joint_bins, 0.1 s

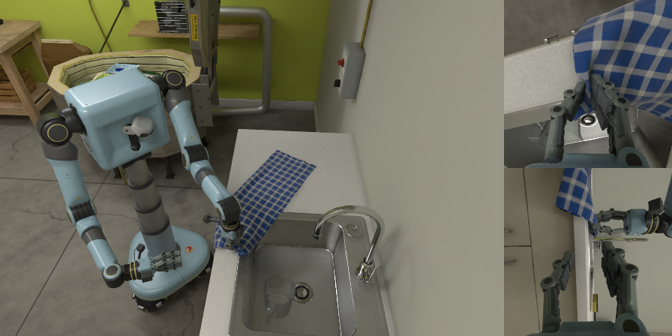R joints 14 9 74 96 -70 -2, 531 -100 926, 38 92 -7, 4 6 100, 40. L joints 55 -16 44 -11 -101 39, 614 86 934, -2 3 -100, -46 89 4, 6. Torso joints 512. Camera 1243 -340 2031, -56 47 -68, 65 76 -1

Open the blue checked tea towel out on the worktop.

128 128 128 128 128 128 98 128 128 129 128 127 128 11 128
